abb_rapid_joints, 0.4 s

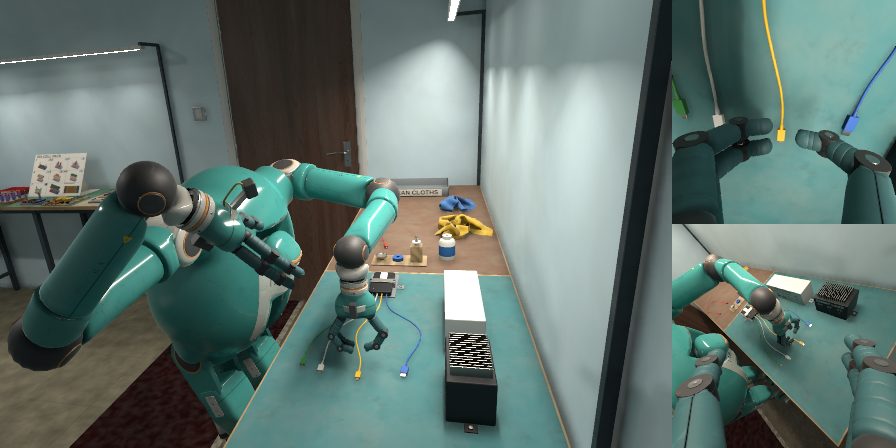R joints 11 80 50 113 132 -93 88, 331 -333 368, 29 73 -61, 73 -59 -35, 126, tips 0 -75 146, 12 74 147, -12 74 147. L joints 102 15 -81 87 -95 81 105, 394 -126 47, 3 -3 -100, 98 21 3, 22, tips 0 20 130, 12 -19 130, -12 -19 130. Torso joints 455. Base. Camera 701 -926 631, -37 87 -31, 93 37 -7
T_ROB_R: MoveAbsJ [11.1,80.4,50.5,112.6,132.0,-92.7,87.7], vmax, fine, tool0;
T_ROB_R: g_MoveTo 126.1;
T_ROB_R: Set_thumb [0.0,-74.9,145.6];
T_ROB_R: Set_index [11.5,73.6,146.7];
T_ROB_R: Set_middle [-11.5,73.6,146.7];
T_ROB_L: MoveAbsJ [102.4,15.4,-81.1,86.9,-95.4,80.6,105.2], vmax, fine, tool0;
T_ROB_L: g_MoveTo 21.7;
T_ROB_L: Set_thumb [0.0,19.9,129.6];
T_ROB_L: Set_index [11.5,-18.9,130.3];
T_ROB_L: Set_middle [-11.5,-18.9,130.3];
Set_torso [455.3];
Set_base [0.0,0.0,0.0];

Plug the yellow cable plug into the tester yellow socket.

T_ROB_R: MoveAbsJ [11.1,80.3,50.4,112.6,132.0,-92.6,87.6], vmax, fine, tool0;
T_ROB_L: MoveAbsJ [101.2,13.5,-82.2,83.3,-94.7,80.8,103.2], vmax, fine, tool0;
T_ROB_L: g_MoveTo 22.0;
T_ROB_L: Set_thumb [0.0,20.1,129.8];
T_ROB_L: Set_index [11.5,-19.0,130.7];
T_ROB_L: Set_middle [-11.5,-19.0,130.7];
Set_base [-0.2,0.0,0.0];
